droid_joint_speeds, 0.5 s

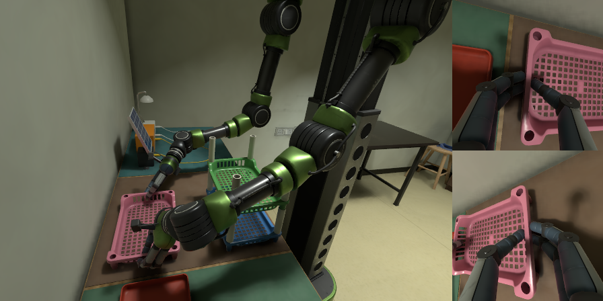R joints 5 2 77 78 -51 56, 626 -153 38, 66 19 -73, -23 -87 -43, 4, tips 0 -11 146, 12 12 147, -12 8 148. L joints 1 28 48 58 -75 50, 694 106 34, 42 -27 -87, -25 -95 17, 8, tips 0 13 145, 12 -12 147, -12 -13 146. Torso joints 704. Base. Camera 752 547 538, -48 -77 -42, -87 50 7

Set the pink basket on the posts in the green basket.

[0.00, 0.00, 0.02, -0.01, 0.00, 0.01, 1.00, 0.000, 0.042, -0.028, 0.000, -0.041, -0.019, 0.000, -0.032, -0.022, 0.00, -0.01, 0.02, 0.00, -0.01, 0.01, 0.95, 0.000, 0.008, 0.000, 0.000, -0.008, -0.001, 0.000, 0.011, 0.000, 0.000, 0.000, 0.000, 0.000]
